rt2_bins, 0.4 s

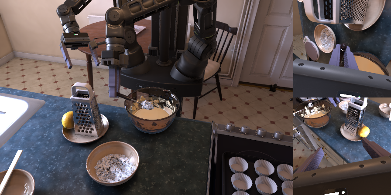R 360 -267 1074, 60 55 -58, 76 -61 21, 110. L 528 -64 1069, 56 13 -82, -83 10 -55, 13. Camera 1160 229 1551, -78 -22 -59, -27 96 0

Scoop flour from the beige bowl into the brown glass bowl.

0 128 128 128 128 128 128 0 111 134 119 99 154 137 254
